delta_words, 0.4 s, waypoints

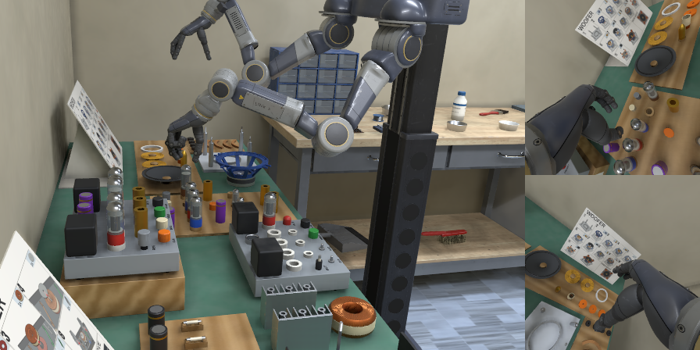R -232 220 1857, 0 100 0, -97 0 -25, 96, tips 15 -12 123, 21 106 124, 4 106 125, -13 107 122, -28 104 102. L -181 426 1361, 1 100 0, 91 0 -41, 36, tips 15 -21 125, 24 -73 125, 6 -72 125, -10 -41 66, -21 -39 60. Base. Camera 595, 2 33 95, 100 -6 0

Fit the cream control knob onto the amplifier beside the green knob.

R right 0t500500500 L left 45 down 39 away 29 ccw 7 open 1t500501500i500501500m500500500r500500499l500500500 B500500500
